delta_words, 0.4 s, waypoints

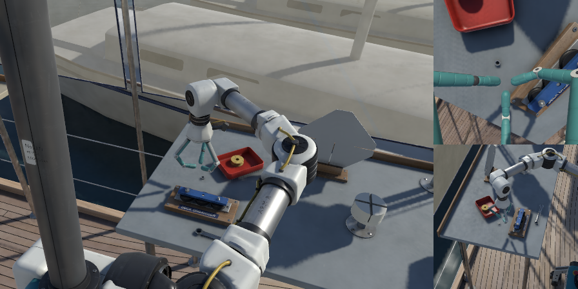R -28 802 895, 0 100 -1, -23 -1 -97, 20, tips 0 -16 168, 14 8 168, -14 8 167. Camera 855, 2 61 79, 100 -4 0

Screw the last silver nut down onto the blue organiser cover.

R right 9 down 49 away 24 ccw 24 open 1t500500500i500500500m500500500
